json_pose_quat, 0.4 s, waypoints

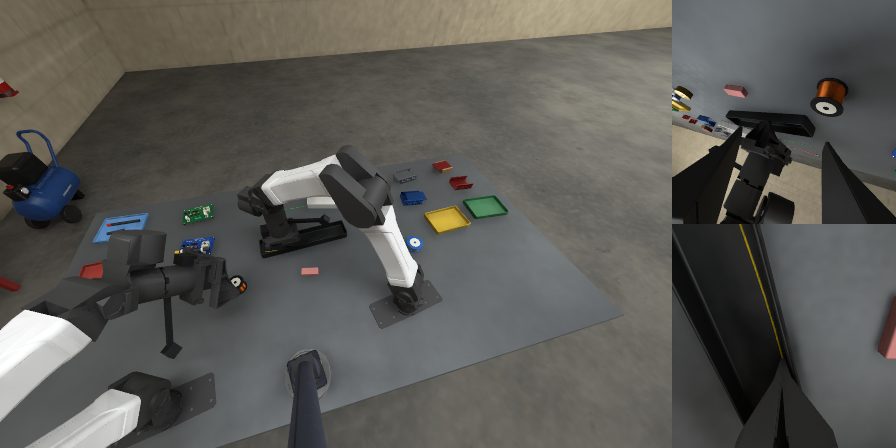R 348 -83 16, 1 0 -100, -99 12 -1, 0. L 223 125 115, 33 -61 -72, 70 67 -24, 75. Camera -90 -29 640, 58 -24 -77, -38 -92 0
{"right": {"position": [0.348, -0.083, 0.016], "rotation": [0.001, -0.662, 0.749, -0.002], "gripper": 0.000}, "left": {"position": [0.223, 0.125, 0.115], "rotation": [0.284, 0.324, 0.869, -0.245], "gripper": 0.075}}

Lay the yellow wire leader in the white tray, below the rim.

{"right": {"position": [0.349, -0.083, 0.017]}}
